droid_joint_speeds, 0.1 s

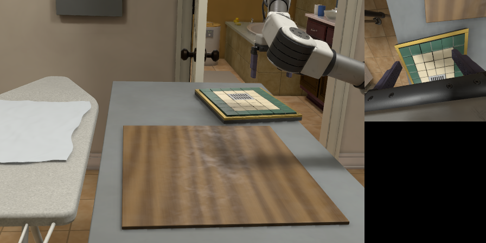R joints -2 105 71 111 69 102 156, 472 -357 157, 0 0 -100, 100 0 0, 110. Torso joints 570. Base. Camera 1121 1035 495, -24 -92 -32, -97 24 4

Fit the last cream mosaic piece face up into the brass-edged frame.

done
